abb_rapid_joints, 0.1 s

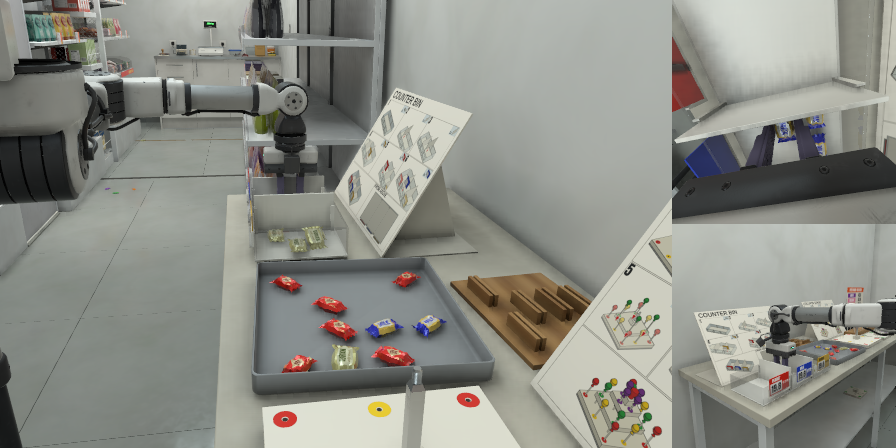R joints -80 94 92 90 86 88 97, 697 318 888, -1 0 -100, 96 -29 -1, 27. Torso joints 619. Base. Camera 274 -707 1247, 44 83 -35, 89 -46 2
MoveAbsJ [-79.8,93.8,92.1,90.2,86.1,88.5,96.7], vmax, fine, tool0;
g_MoveTo 27.2;
Set_torso [619.4];
Set_base [0.0,0.0,0.0];

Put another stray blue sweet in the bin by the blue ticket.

MoveAbsJ [-79.7,92.8,93.2,90.2,87.1,87.4,97.2], vmax, fine, tool0;
g_MoveTo 24.2;
